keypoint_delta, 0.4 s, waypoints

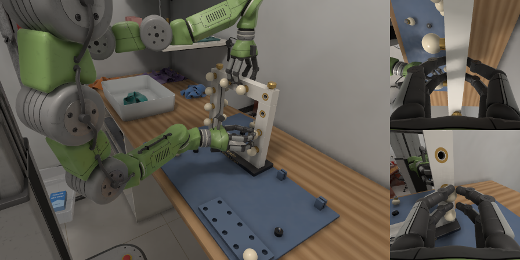R 197 434 713, 97 10 22, 22 -1 -98, 1, tips 22 -7 146, 18 9 146, -18 9 146, -18 -11 147. L 176 286 867, 2 100 1, 83 -2 56, 26, tips 18 23 144, 18 -20 144, -18 -19 144, -18 23 145. Base. Camera 1391, 1 50 87, 100 -2 0

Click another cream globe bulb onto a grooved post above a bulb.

R504500504500500504502500495t497499500i500499500m500500500r500503499 L500515501484502490508500507t500460478i500549464m500549464r500448464 B500500500
